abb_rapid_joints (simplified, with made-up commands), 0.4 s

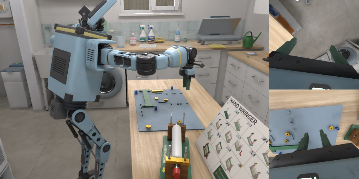R joints 100 92 -79 90 -90 93 29, 364 -628 200, 0 -1 -100, -51 -86 1, 36. L joints 122 63 -79 117 -72 108 -122, 388 304 335, 0 1 -100, 0 100 1, 110. Torso joints 470. Base. Camera -684 -1319 689, 62 69 -38, 74 -67 -1
T_ROB_R: MoveAbsJ [99.6,91.8,-78.8,89.9,-90.4,93.1,28.5], v10, fine, tool0;
T_ROB_R: g_MoveTo 36.5;
T_ROB_L: MoveAbsJ [122.4,62.6,-78.8,117.3,-72.4,108.2,-121.9], v10, fine, tool0;
T_ROB_L: g_MoveTo 110.0;
Set_torso [470.5];
Set_base [0.0,0.0,0.0];

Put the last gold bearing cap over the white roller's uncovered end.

T_ROB_R: MoveAbsJ [96.0,82.9,-78.5,98.0,-91.7,89.9,46.4], v300, fine, tool0;
Set_base [0.0,-0.1,0.0];
